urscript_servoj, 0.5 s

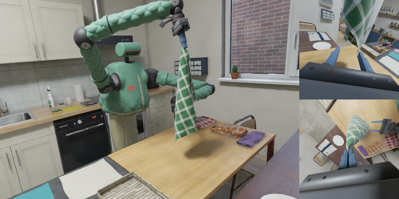R joints 133 31 -107 83 -66 90 162, 841 -139 737, 25 0 -97, -88 41 -23, 2. L joints 71 39 -87 125 -9 -50 83, 742 -63 344, 80 -59 -10, -59 -81 0, 56. Torso joints 694. Base. Camera 1498 -898 707, -77 60 -23, 63 78 -8
servoj([2.3165, 0.5380, -1.8747, 1.4412, -1.1586, 1.5789, 2.8351]) # right
rq_move(249) # right
servoj([1.2387, 0.6808, -1.5124, 2.1859, -0.1512, -0.8697, 1.4523]) # left
rq_move(124) # left
set_torso([0.694])
set_base([0.000, 0.000, 0.0000])

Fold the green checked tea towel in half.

servoj([2.3161, 0.5357, -1.8756, 1.4403, -1.1594, 1.5788, 2.8379]) # right
rq_move(255) # right
servoj([1.2387, 0.6818, -1.5128, 2.1859, -0.1504, -0.8690, 1.4519]) # left
set_base([0.000, 0.000, 0.0001])
